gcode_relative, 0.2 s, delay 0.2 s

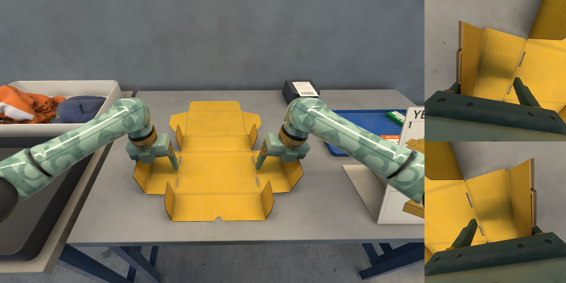R 512 -190 27, 0 15 -99, 1 -99 -15, 83. L 509 159 27, -1 -15 -99, 1 -99 15, 83. Base. Head 0 46. Camera 147 0 516, 70 0 -72, 0 -100 0

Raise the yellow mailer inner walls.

T1 G91 G1 X-0.4 Y1.1 Z0.6 A0.0 B0.0 C0.0 S82.1
T2 G91 G1 X-0.1 Y-0.3 Z1.5 A0.0 B0.0 C0.0 S82.1
